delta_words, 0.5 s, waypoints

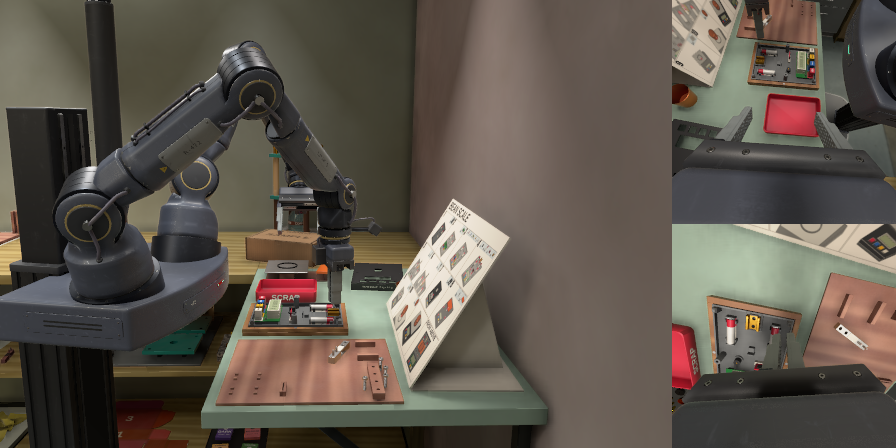R 0 374 1095, 1 100 0, 32 -1 -95, 8. L -92 284 1374, 3 71 -71, -100 0 -3, 90. Base. Camera 443, 0 19 98, 100 -1 0

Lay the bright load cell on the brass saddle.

R right 9 down 7 near 119 ccw 44 tipleft 1 open 13 L near 1 B499500501
